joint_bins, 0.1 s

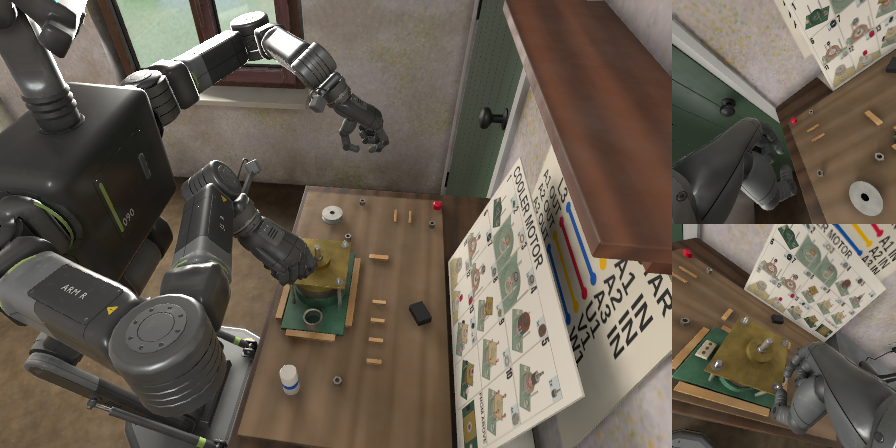R joints 98 24 -95 132 59 -102 115, 364 -46 114, 0 0 -100, 99 -17 0, 10, tips 18 30 106, 17 65 108, 6 44 71, -10 41 63, -22 40 57. L joints 100 68 -89 120 66 -75 58, 468 284 164, 0 0 -100, -100 -6 0, 9, tips 17 -30 106, 18 -64 108, 6 -43 74, -10 -40 66, -22 -39 59. Torso joints 289. Base. Camera 546 -530 744, -13 70 -70, 99 15 -3

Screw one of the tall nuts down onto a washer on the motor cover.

129 128 127 128 128 129 128 23 128 128 128 128 128 128 128 128 128 128 128 128 128 128 129 128 128 128 128 128 128 128 24 128 128 128 128 128 128 128 128 128 128 128 128 128 128 128 128 128 128 128
